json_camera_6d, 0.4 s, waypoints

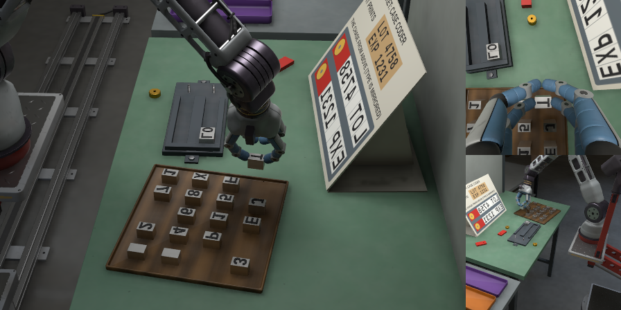R 48 -14 1406, 9 48 87, 98 11 -16, 1, tips 18 -10 143, 18 6 142, -18 20 147, -18 -21 146. Camera 927, -1 -80 -60
{"arm": {"position": [0.048, -0.014, 1.406], "rotation": [0.175, -0.872, 0.457, 0.980, 0.111, -0.162], "gripper": 0.001, "thumb": [0.018, -0.010, 0.143], "index": [0.018, 0.006, 0.142], "middle": [-0.018, 0.020, 0.147], "ring": [-0.018, -0.021, 0.146]}}

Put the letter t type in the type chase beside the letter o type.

{"arm": {"position": [0.004, -0.068, 1.466], "rotation": [0.136, -0.875, 0.464, 0.991, 0.125, -0.054], "gripper": 0.000, "thumb": [0.018, -0.011, 0.143], "index": [0.018, 0.006, 0.142], "middle": [-0.018, 0.006, 0.142], "ring": [-0.018, -0.008, 0.142]}}
